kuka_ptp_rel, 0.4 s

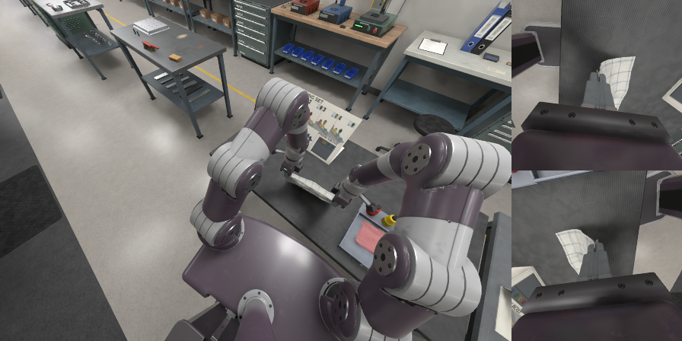R joints -12 30 16 113 0 20 -69, 403 -113 164, 1 0 -100, -99 15 -1, 2. L joints -11 33 16 107 0 24 -86, 428 117 161, 0 0 -100, 99 -13 0, 2. Torso joints 824. Base. Camera 2 36 845, 46 27 -85, 51 -86 0

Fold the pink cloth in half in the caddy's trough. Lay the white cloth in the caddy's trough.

R: PTP_REL {A1 4.97, A2 -3.34, A3 -6.64, A4 -5.78, A5 0.62, A6 15.71, A7 -9.86}
R: GRIP(2.6)
L: PTP_REL {A1 -2.58, A2 -4.03, A3 -5.74, A4 -4.05, A5 -0.17, A6 13.72, A7 6.74}
L: GRIP(3.1)
